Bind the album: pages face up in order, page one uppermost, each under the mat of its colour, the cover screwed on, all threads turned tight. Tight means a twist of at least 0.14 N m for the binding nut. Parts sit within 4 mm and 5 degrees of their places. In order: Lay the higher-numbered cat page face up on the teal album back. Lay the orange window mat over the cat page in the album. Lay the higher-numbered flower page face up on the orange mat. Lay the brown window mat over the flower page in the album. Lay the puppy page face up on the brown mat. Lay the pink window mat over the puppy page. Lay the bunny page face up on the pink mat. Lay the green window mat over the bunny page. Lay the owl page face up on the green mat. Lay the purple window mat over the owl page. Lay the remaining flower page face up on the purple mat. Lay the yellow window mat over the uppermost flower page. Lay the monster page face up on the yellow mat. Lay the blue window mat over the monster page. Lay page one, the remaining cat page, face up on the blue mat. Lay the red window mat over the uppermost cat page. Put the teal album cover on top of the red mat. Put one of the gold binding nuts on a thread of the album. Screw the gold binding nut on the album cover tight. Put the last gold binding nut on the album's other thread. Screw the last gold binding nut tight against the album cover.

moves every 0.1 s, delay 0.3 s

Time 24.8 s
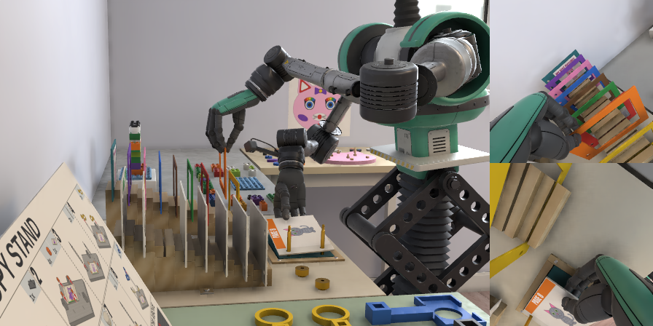C510 R523589564502538408491592538002t515538624i521556625m504555625r488553622l473553610e556563675 L489544566491600501599509506000t516461624i522447626m505448625r488449622l472451609e561511494

R497498513i500501500m500502500r500502500l500502500e509502509 L510469479502500488500
R496490514497499504500t500497500i500502500m500504500r500506500l500508500 L513489471503500484500
R494481515495498508500t500497500i500502500m500504500l500508500 L514507467504500482500
R493476513492498511500i500502500 L515516465504500481500
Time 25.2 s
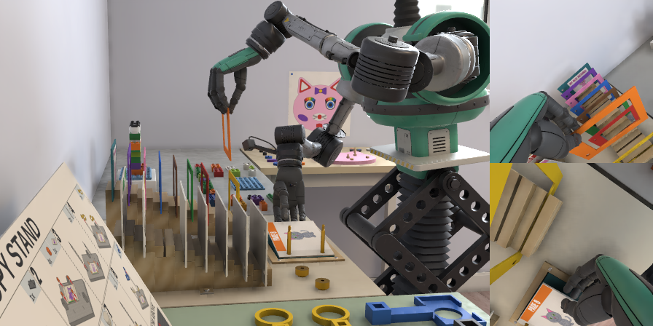C510 R522589569501540409493591540008t515536624i521559625m504558625r488557622l473556610e559564676 L492525562500600503600500506000t516461624i522447626m505448625r488449622l472451609e561503493

R493475510490497514500 L515518465503500481500
R493476507489496515500t500499500 L515520466503501481500
R493476505489496515500 L515519467503500481500e512501493
R493476504490497515500 L514518469503500483500e511500494
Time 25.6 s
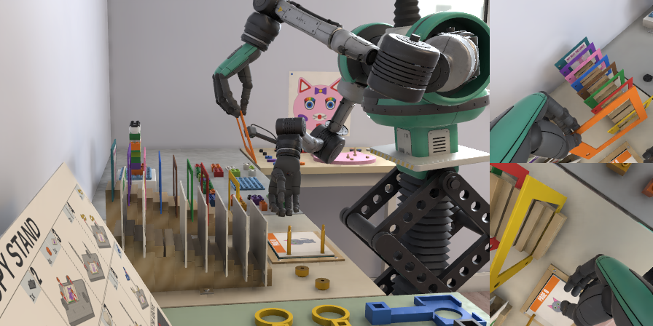C510 R519580574499531405477592530013t515533624i521561625m504562625r488562622l472564610e562562686 L500530547527596508596473506000t516461624i522447626m505448625r488449622l472451609e568504488

R492476502490497515500 L512516472503500485500
R491476499489497515500 L510512479502500488500
R491476497489497515500 L507509486501500492500
R491475495490497515500 L503504494i498510496m500502499
